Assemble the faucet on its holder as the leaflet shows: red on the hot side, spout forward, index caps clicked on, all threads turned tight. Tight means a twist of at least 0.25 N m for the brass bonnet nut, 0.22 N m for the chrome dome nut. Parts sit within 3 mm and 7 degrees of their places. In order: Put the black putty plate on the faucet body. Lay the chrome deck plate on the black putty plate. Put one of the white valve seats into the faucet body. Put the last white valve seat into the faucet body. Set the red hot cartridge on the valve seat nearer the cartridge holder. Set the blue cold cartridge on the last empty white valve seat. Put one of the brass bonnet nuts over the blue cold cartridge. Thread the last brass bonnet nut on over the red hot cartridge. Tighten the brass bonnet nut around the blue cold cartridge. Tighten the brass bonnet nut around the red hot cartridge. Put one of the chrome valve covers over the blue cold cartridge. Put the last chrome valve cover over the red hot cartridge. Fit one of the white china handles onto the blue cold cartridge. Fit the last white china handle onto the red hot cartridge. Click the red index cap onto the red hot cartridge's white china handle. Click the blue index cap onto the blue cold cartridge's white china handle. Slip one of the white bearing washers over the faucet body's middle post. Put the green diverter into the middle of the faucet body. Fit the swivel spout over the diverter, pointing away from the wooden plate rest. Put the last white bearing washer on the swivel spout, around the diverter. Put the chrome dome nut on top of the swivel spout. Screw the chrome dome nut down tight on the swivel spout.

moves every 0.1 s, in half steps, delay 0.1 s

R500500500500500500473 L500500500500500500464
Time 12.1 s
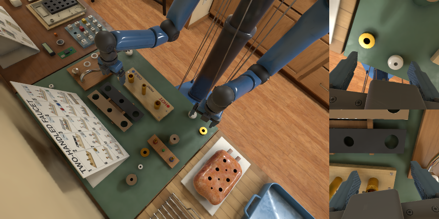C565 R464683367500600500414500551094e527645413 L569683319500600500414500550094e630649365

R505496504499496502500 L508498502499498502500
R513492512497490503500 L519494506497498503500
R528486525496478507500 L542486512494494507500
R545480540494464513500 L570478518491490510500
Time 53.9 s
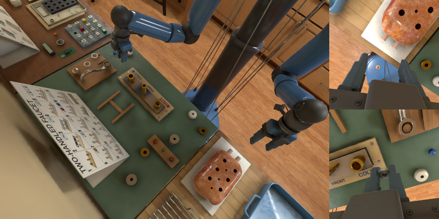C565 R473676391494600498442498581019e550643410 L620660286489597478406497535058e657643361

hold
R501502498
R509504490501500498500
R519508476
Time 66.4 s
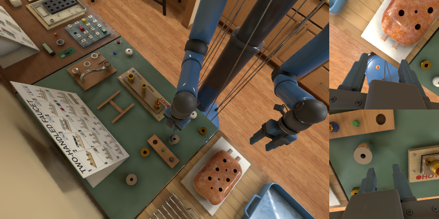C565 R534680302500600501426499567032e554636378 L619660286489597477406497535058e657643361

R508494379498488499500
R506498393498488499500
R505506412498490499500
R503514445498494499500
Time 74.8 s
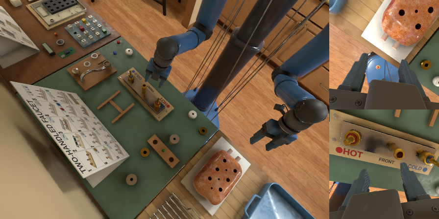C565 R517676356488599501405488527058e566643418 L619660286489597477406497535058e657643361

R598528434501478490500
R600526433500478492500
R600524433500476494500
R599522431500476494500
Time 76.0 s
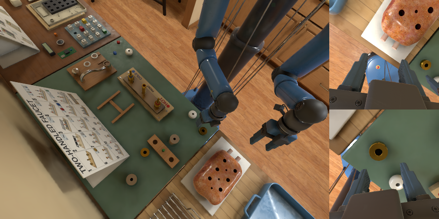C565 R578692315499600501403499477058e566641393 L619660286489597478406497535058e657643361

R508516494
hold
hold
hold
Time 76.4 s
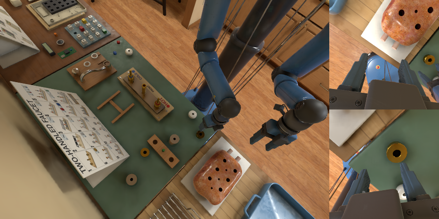C565 R580695314500600500403500476058e566641392 L619660286489597477406497535058e657643361

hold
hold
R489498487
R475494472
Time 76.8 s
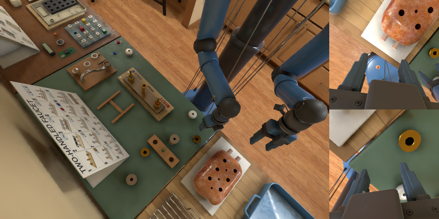C565 R580695313500600500403500476058e566641391 L619660286489597478406497535058e657643361

R463492456
R457494448
R467500457
R481508478500500500500
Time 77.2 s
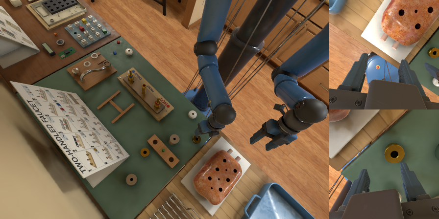C565 R572694303500600500403500476058e565638382 L619660286489597477406497535058e657643361

R494506492
hold
hold
R499500502
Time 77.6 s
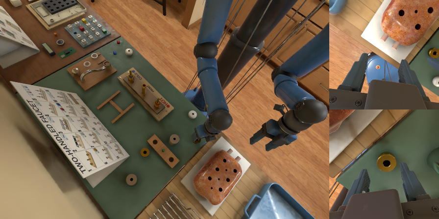C565 R570695302500600500403500476058e565638381 L619660286489597478406497535058e657643361

hold
hold
R495506494
R492516491
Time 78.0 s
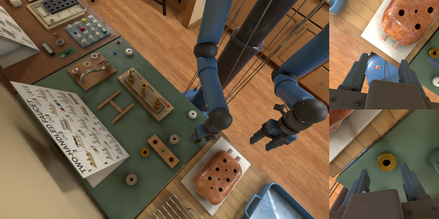C565 R570695302500600500403500476058e565638381 L619660286489597478406497535058e657643361

R493532494
R497542497
R500536500
R500524500
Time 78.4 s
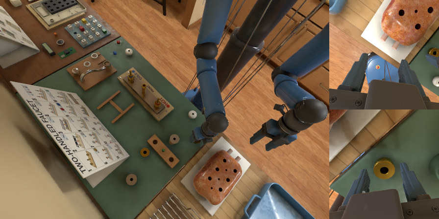C565 R569702300500600500403500476058e564637380 L619660286489597478406497535058e657643361

R500512500
hold
hold
R500500500500500500471
hold
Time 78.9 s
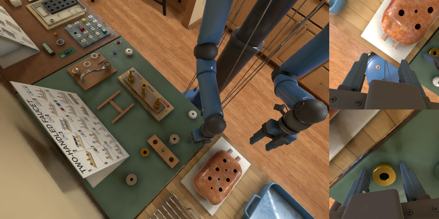C565 R569705300500600500403500476058e564637380 L619660286489597478406497535058e657643361

hold
hold
hold
hold
hold
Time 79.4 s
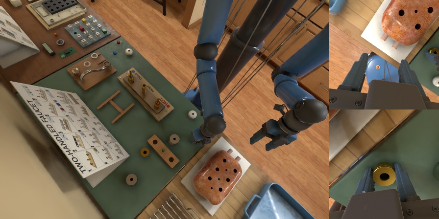C565 R569705300500600500403500476039e564637379 L619660286489597478406497535058e657643361

hold
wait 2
R499486504
R493474509500496500500
R480468527500486500500
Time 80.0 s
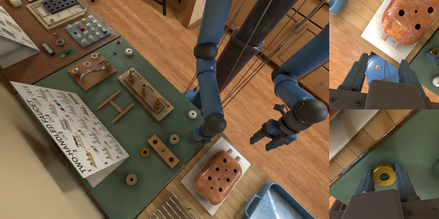C565 R568702301500600500403500475039e564637381 L619660286489597478406497535058e657643361

R463464548499476502500
R446466572499468502500
R431468588501462502500
R427470596501458502500
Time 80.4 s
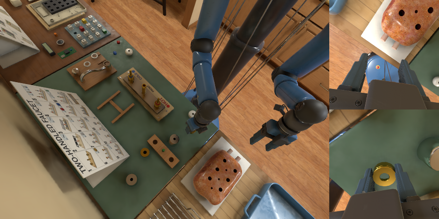C565 R557695315499600499412499453039e562642396 L619660286489597478406497535058e657643361

R429470596501456502500
R429472596503456505500
R427470594503458505500
R424468591503458505500
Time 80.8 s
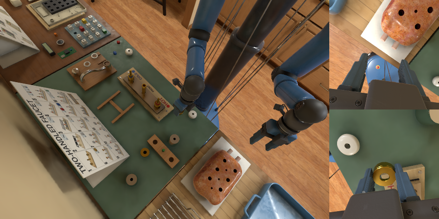C565 R541688336497600499432498427039e562643413 L619660286489597478406497535058e657643361

R419468587503456505500
R412468581502456507500
R406468575502456509500
R401470569502456509500
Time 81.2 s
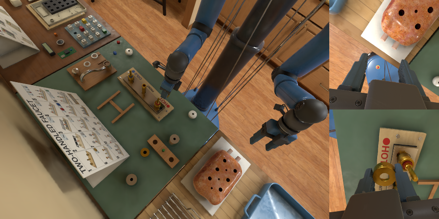C565 R522681354494600498460496409039e567643421 L619660286489597478406497535058e657643361

R398472564502458507500
R397472562503458505500
R396474559503458505500
R399480556504460501500
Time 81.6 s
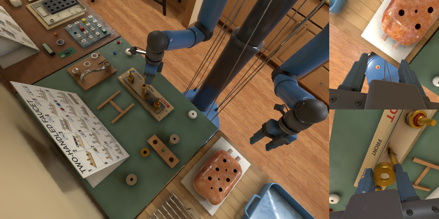C565 R500675368491600496491495401039e565643415 L619660286489597478406497535058e657643361

R408486551506462500500
R431494538504472499500
R453500526502482499500
R473502513502488499500
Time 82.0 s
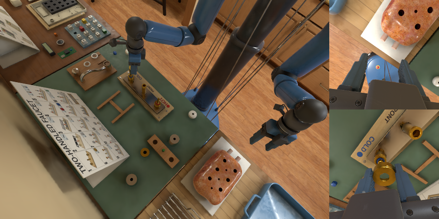C565 R485673377494600497512498401039e556643410 L619660286489597478406497535058e657643361

R488504505502494499500
R495504503
hold
R500500500500500500500
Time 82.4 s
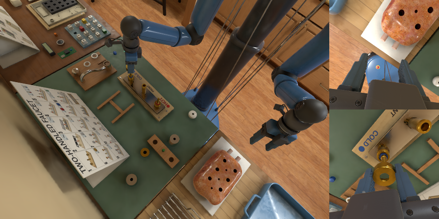C565 R483674377494600498515499401039e555643410 L619660286489597478406497535058e657643361

hold
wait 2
R502508501501500496500
R502520501504500493500
R500534500
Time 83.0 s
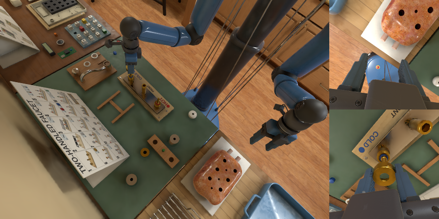C565 R483677377497600499515500401039e554643409 L619660286489597478406497535058e657643361

R500546500501500496500
R501550502
R499548502
R500536500
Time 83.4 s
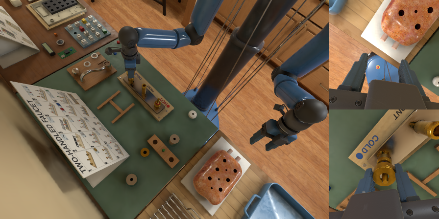C565 R483687378499600500515500401039e555643410 L619660286489597478406497535058e657643361

R501520498
R502508501
R500502500
hold
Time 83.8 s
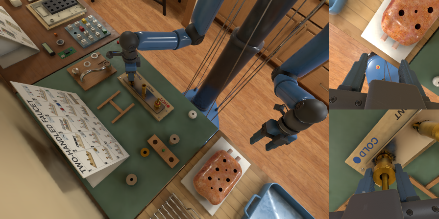C565 R483690377499600500515500401039e556643410 L619660286489597478406497535058e657643361

hold
R500504500
R500508500500506500500
R502506501500542500500
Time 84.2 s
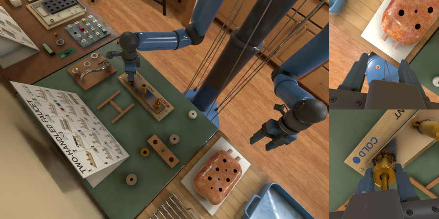C565 R483691377499600500513500401039e556643410 L619660286489597478406497535058e657643361

R500502500499582502500
R500502500500600500500
R500502500500604500500
R500502500500602500500
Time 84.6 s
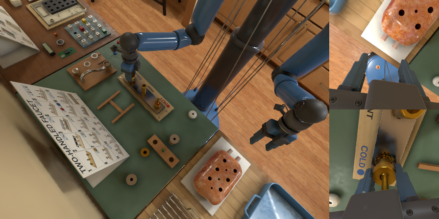C565 R483691377499600501447500415039e556643410 L619660286489597478406497535058e657643361

R500502500500602500500
R500502500500604500500
R500502500500596500500
R500502500500560500500
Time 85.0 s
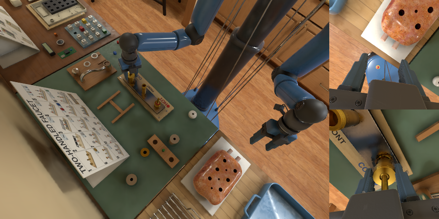C565 R483691377500600501403500475039e555643410 L619660286489597478406497535058e657643361

hold
hold
R500502500500500500500
R500502500500500500517
hold
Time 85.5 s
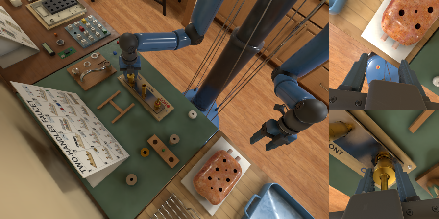C565 R483691377500600501401500485039e555643410 L619660286489597478406497535058e657643361

hold
hold
hold
hold
R500484500
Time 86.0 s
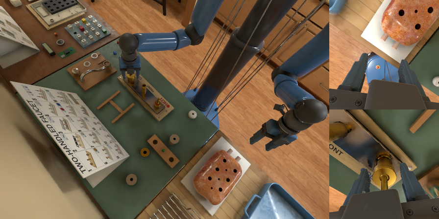C565 R483692377500600501401500484056e555643410 L619660286489597478406497535058e657643361

R502470501500498500506
R508462494500488500500
R517460486498474499500
R534466476498454499500
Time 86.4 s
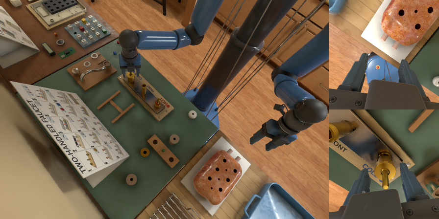C565 R484685376500600501402500478062e555643410 L619660286489597477406497535058e657643361

R555472468498438499500
R574474465497430503500
R589474467496426505500
R594480469497424503500
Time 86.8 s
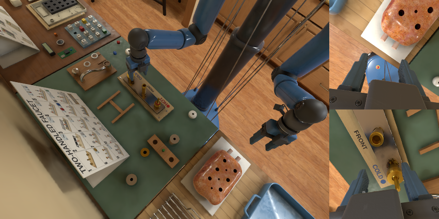C565 R498679370498600499423498436062e564643414 L619660286489597478406497535058e657643361

R592488468498424501500
R585494470499428502500
R576496474499438502500
R556496481498454501500
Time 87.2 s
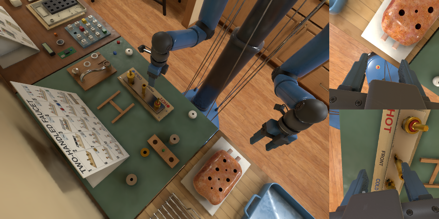C565 R517676363496600497469496405062e570643422 L619660286489597478406497535058e657643361

R532498489498472499500
R514500494500486500500
R505500497
hold
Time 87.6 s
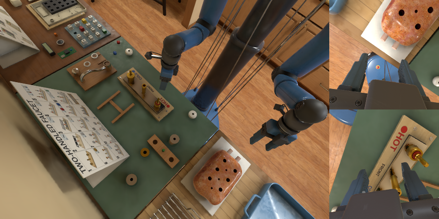C565 R524676361496600496488495401062e571642425 L619660286489597478406497535058e657643361

hold
B500498497
B500493487
B500485472
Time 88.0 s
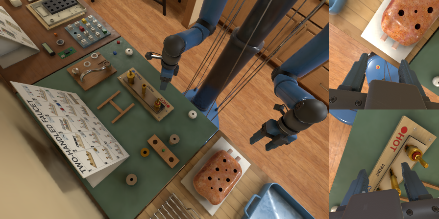C565 R523676362496600496487495401062e570642426 L618661286488597478407497536058e655643361

B499477458
B498470447
B498465438
B498462432
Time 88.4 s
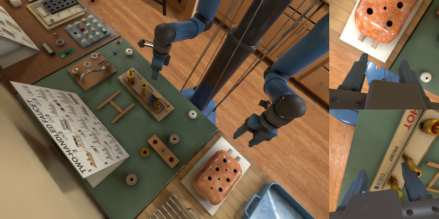C565 R509676381495600496473495404062e564642440 L593661293485597480412497548058e638643364

B498460429
B497461429
B497463432
B498466438
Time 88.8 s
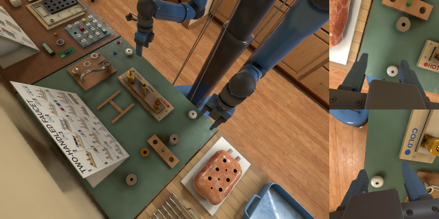C565 R493676416495600497453495412062e560642462 L556661313482597483425497566058e616643371

B499471447
B499478459
B500485473
B500493487
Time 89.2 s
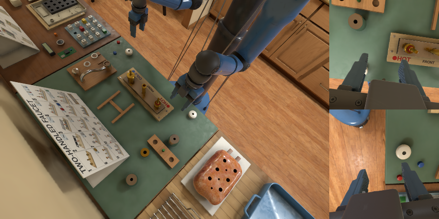C565 R487676442495600497441495420062e560642475 L534660330480597485435498576058e603643377

B503500497
B511504501
B519506501
B526507500
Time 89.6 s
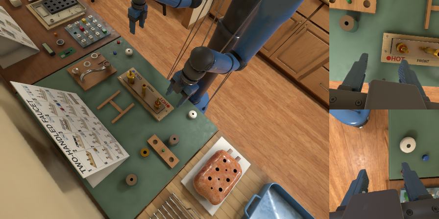C565 R486675442494600498440495420062e557642472 L532660329479597486436497577058e600643374

B531508500
B534508500
B534509500
B531509500
